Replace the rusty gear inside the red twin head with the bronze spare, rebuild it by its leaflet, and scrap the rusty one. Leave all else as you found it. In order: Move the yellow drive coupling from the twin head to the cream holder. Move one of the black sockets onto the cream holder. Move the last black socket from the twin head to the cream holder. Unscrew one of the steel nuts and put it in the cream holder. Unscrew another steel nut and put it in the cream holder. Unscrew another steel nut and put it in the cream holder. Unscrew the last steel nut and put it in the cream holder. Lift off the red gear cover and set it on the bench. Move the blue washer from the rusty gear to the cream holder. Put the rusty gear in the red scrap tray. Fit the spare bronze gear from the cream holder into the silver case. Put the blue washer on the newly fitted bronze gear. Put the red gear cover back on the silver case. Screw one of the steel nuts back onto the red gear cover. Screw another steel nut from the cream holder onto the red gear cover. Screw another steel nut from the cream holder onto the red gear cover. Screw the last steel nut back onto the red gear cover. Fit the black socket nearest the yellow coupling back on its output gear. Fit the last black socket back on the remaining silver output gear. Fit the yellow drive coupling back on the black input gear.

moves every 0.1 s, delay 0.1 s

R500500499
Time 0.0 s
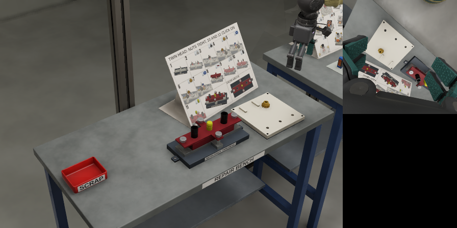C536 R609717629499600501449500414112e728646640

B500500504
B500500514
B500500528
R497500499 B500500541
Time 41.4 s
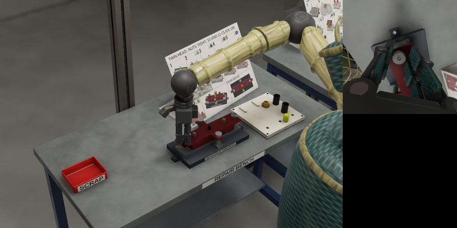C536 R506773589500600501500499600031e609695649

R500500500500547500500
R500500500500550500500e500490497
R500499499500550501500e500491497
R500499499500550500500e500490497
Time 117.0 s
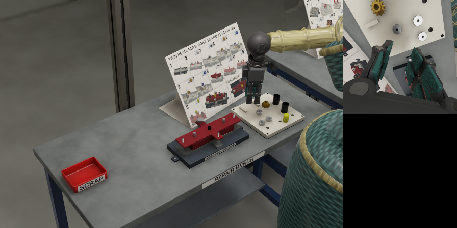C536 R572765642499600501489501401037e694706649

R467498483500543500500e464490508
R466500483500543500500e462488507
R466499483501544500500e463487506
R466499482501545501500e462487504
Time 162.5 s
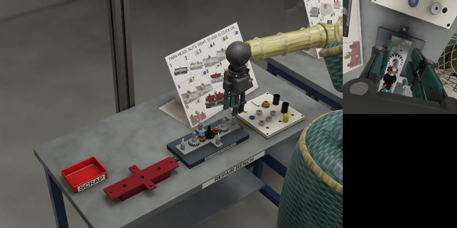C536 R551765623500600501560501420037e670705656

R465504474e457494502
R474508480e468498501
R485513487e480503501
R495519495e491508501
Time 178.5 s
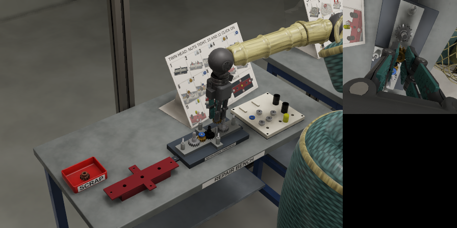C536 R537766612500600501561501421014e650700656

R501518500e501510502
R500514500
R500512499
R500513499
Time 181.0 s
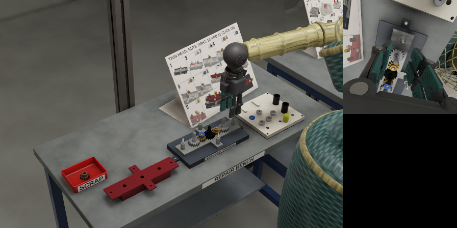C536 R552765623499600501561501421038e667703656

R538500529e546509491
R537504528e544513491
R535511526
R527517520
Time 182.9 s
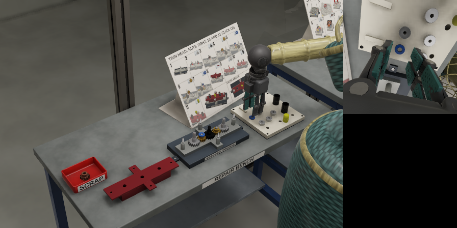C536 R575780640499600501561501421038e696713650

R500515500
R500504499
hold
hold
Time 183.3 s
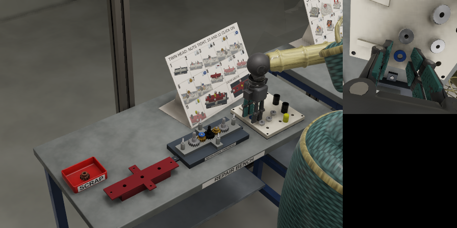C536 R575786641499600501561501421038e695716650

R500500500
hold
hold
hold
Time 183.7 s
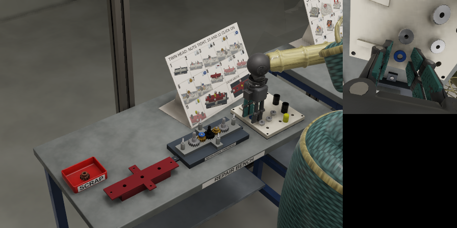C536 R575786641499600501561501421038e695716650

R500499500
hold
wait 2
R500500499500500499462
hold
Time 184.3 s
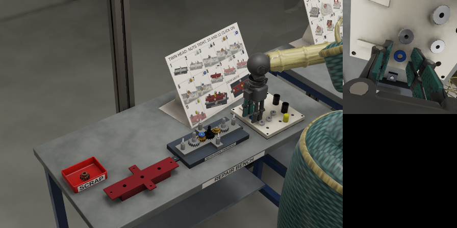C536 R575786641499600501561501421038e695716650

hold
hold
hold
hold
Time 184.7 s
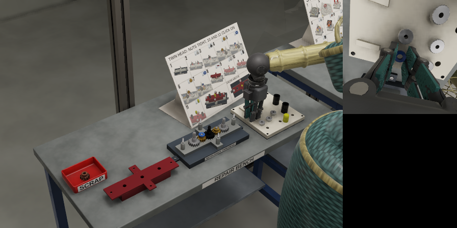C536 R575786641500600501561501421018e695716650

R500494500
R500483500
R498472498
R494464495
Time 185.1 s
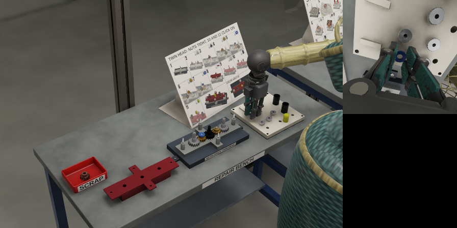C536 R575781641500600501561501421018e695715650

R487463490500500500500e488488503
R478468484e478487506
R471479478e467488509
R464489473
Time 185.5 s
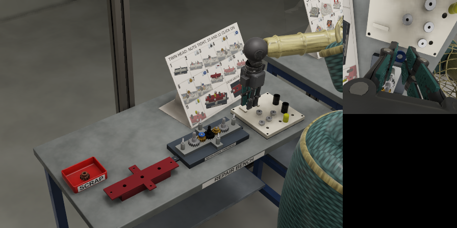C536 R568767636500600501561501421018e690709651

R461497470
R460499469e453491508
R461500470
R460501469
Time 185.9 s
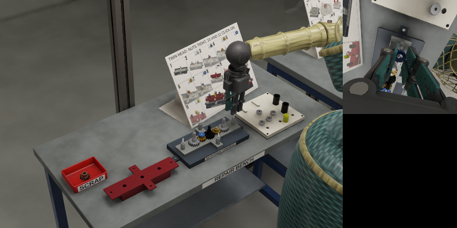C536 R552765623500600501561501421018e670704655

R465503473e457494502
R474507480e468500501
R485513488e480505501
R494520495e492509502
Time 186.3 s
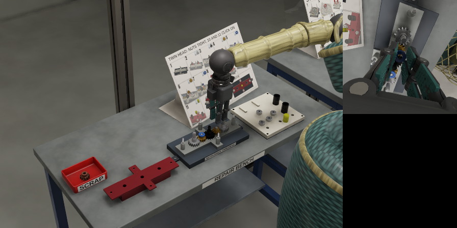C536 R538768613500600501561501421018e651701657

R499522499e498511502
R501518500
R501511500
R500505499
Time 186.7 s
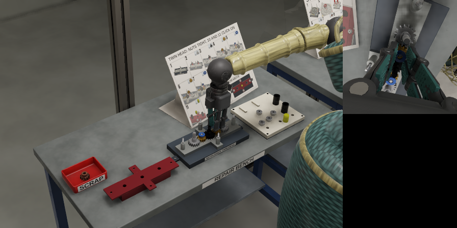C536 R537776612500600501561501421018e649705657

hold
R500500499
hold
R500500499500500500527
hold
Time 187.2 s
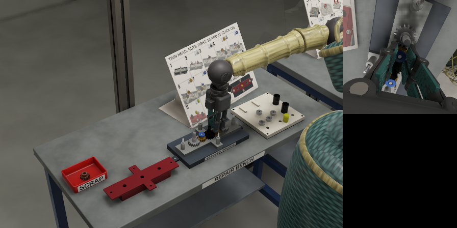C536 R538777612500600501561501421018e649705657

hold
R500500500
hold
hold
R500492500
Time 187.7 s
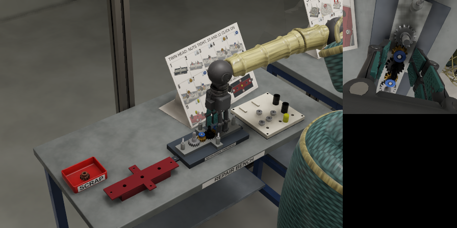C536 R538777612500600501561501421045e649705657

R499478499
R495471495e496489498
R487475488
R477485480
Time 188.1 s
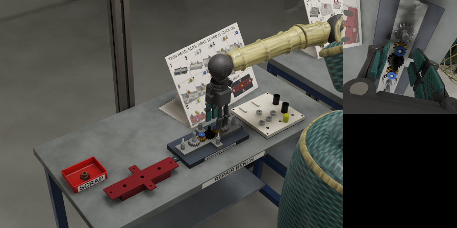C536 R537769611500600501561501421045e649702657

R467492472e458490495
R461496465e449494493
R459499463e445495490
R459500464e447495488
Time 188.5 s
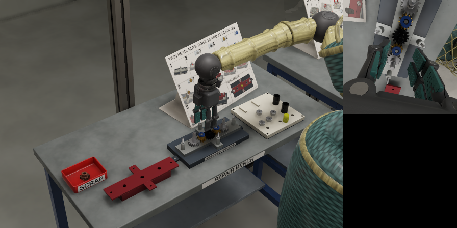C536 R524765600500600501561501421045e631697655

R460500464e449496486
R460500463e449496483
R459500463e450497481
R459500464e451498479
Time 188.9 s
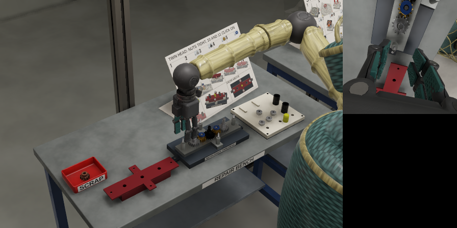C536 R506765584500600501561501421045e607695648

R460499464e452500477
R460499464e454499475
R460500464e455500473
R460500464e457501472
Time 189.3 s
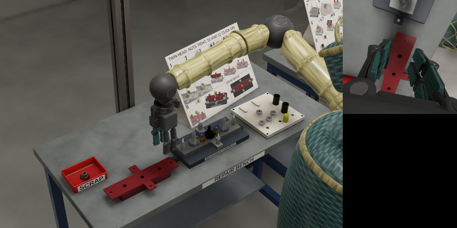C536 R488765568501600501561500420045e586695638

R460500464e458502470
R462505466e461504470
R465514470e465509472
R474523478e473514479
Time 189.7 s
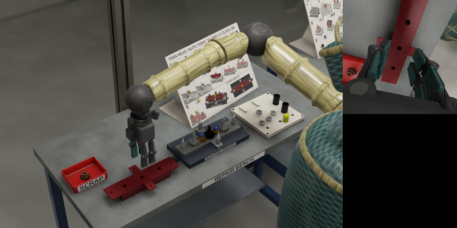C536 R471765553501600501561500421045e567696625

R485529487e484516489
R494523495e493513497
R499511499
hold
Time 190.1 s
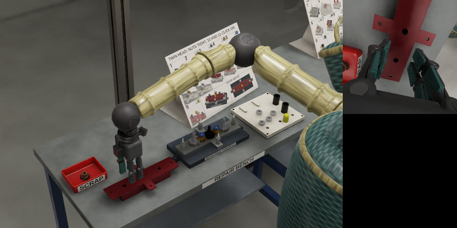C536 R463776546501600501561500420045e558702619

hold
hold
hold
hold
R501500502
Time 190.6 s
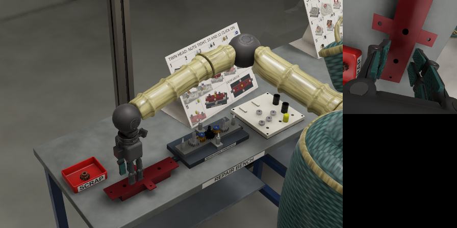C536 R463776546500600501561501421045e558702619

hold
hold
R500500500
hold
R500500500500500500528
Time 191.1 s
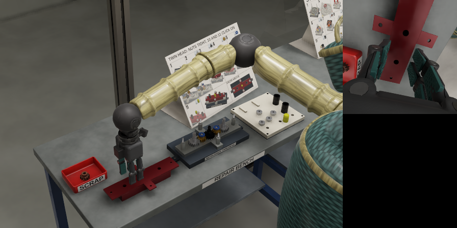C536 R463777546500600501561501421045e558702619

hold
R500500499
hold
R500502499
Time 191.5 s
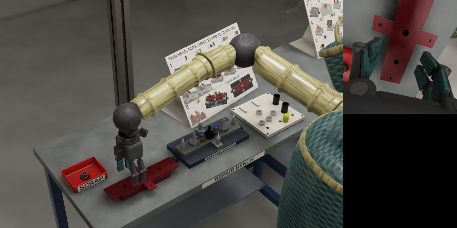C536 R463777546500600501561501421073e558702619

R500515500
R500527499e496516500
R500525499
R500515500
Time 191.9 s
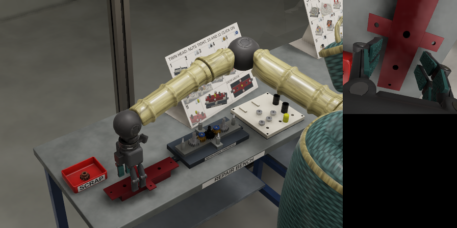C536 R463784546500600501561500421073e557705619

R500505500
hold
hold
R500500500500500500460
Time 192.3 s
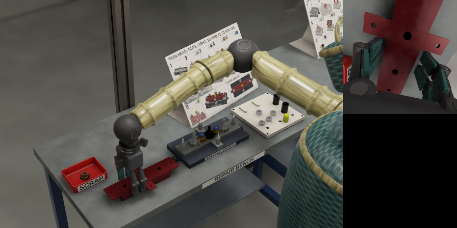C536 R463787546500600501561501421073e557707619

R500500500500500500460
R500500500500500500460
R500500500500500500460
R500497500500500500490
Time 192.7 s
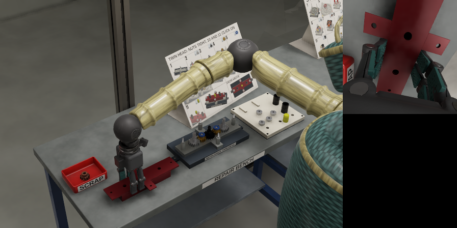C536 R463787546500600501561501421056e557707619

R500485499500500500490
R501470500500500500490e504484500
R502458501e506480501
R504452503e508478502
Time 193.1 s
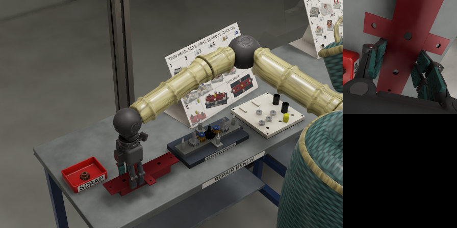C536 R463779546499600501561501420056e558704619

R510454510e513478506
R517462516
R526475524
R533488530e534492526
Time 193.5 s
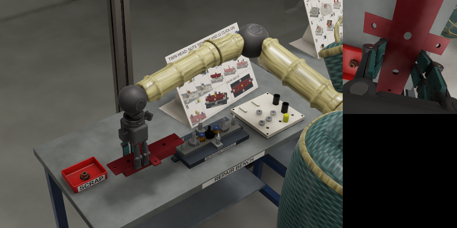C536 R469761551499600501561501420056e564694622

R536496534e537500529
R538499536e540501529
R539499536e542500527
R540499536e543500525
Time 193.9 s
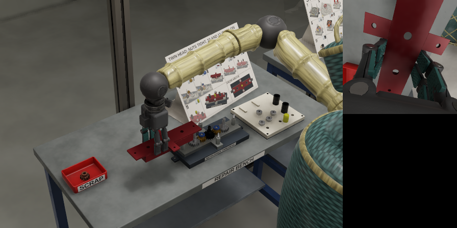C536 R485760566499600500561501421056e581693635

R539499536e545500524
R539499537e546501522
R540499537e548502520
R540499537e549503518
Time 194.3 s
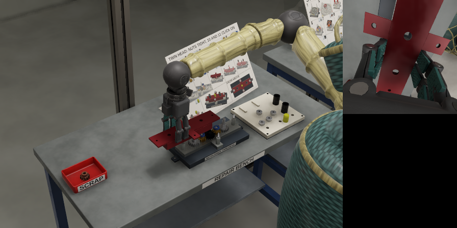C536 R502759582499600500561501421056e602693646

R539500537e549504516
R537502535e546505513
R530507527e537507510
R521512519
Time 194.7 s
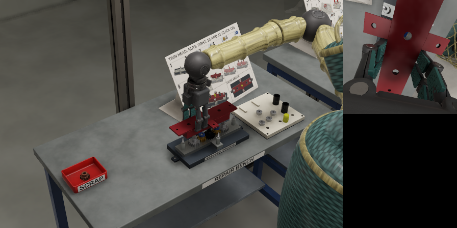C536 R518760597499600500561501421056e624696653

R511517510
R503520503
R500519499e495510501
R500515499
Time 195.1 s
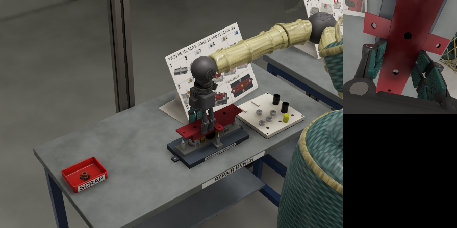C536 R522768601499600500561501421056e631699655

R500512500
R500511499
R500515499
R500522499e498512502
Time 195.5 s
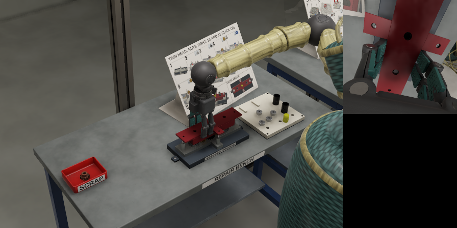C536 R522772601499600501561502420056e630701655

R500523499
R500521499
hold
hold
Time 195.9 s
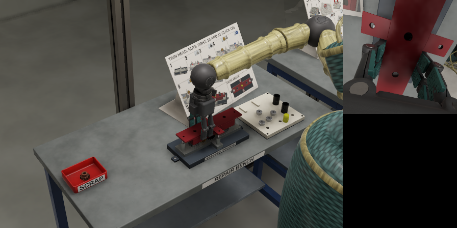C536 R522774601499600502561502421057e629703655

R500508500
R500500499
R500492499
R500486499e501494499
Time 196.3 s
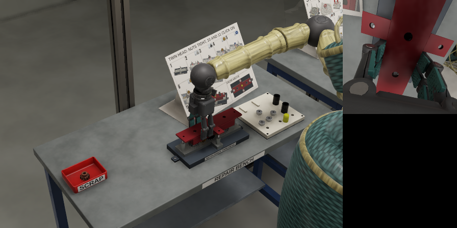C536 R522774601500600501561501421056e630702655

R501487500e502497500
R500494500
hold
hold
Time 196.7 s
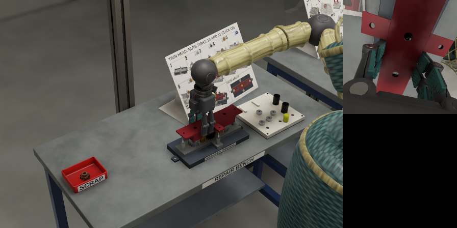C536 R522770601499600500561501421056e630701655

hold
hold
R500499499501500499500
R499499498
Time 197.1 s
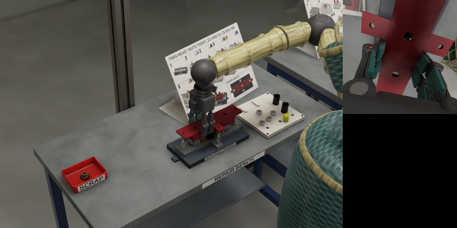C536 R522770601499600501561501420056e630701655

hold
hold
hold
R500504499
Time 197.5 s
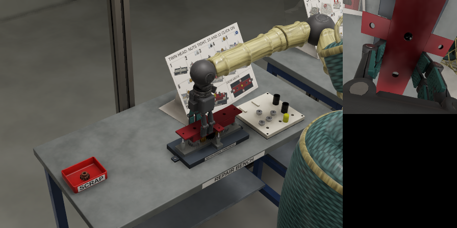C536 R522770601500600501561501421056e629701655

R500508499500501500500
R500506499
hold
R501499499501500499500
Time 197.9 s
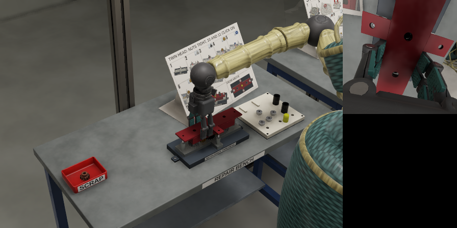C536 R522773601499600501560501420056e629702655

hold
hold
R500501500
R500504500
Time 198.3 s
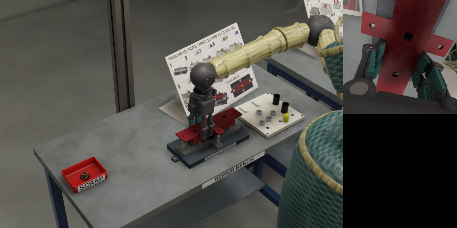C536 R522773600500600501560501420056e629702655

R499506500
R500506500
R500508500e500508502
R500508500e500508502
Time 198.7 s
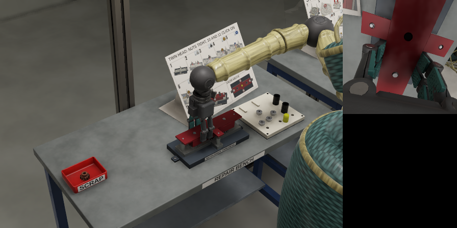C536 R522776601500600501560501420056e629703655

R500507499
R501506499
R501503499
hold
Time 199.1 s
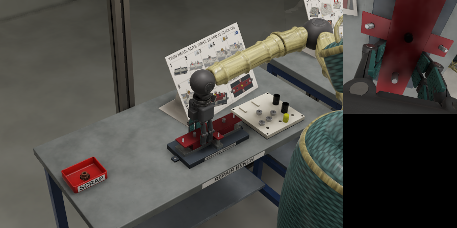C536 R522779601500600501560501420056e628705656

hold
hold
R500501500499500500517
hold
hold
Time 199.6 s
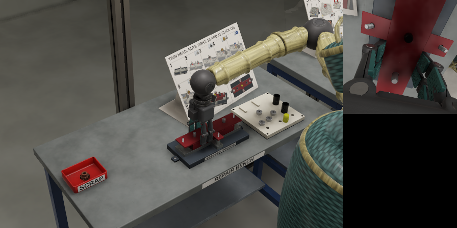C536 R522780601499600501560501420061e629705656

hold
R500494499
R500484499
R500477499
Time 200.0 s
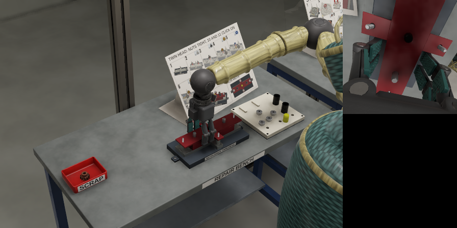C536 R522778601499600501560501420074e629705656

R500474500e502489498
R504476503e506492499
R513480508e517494501
R525485515e532496503
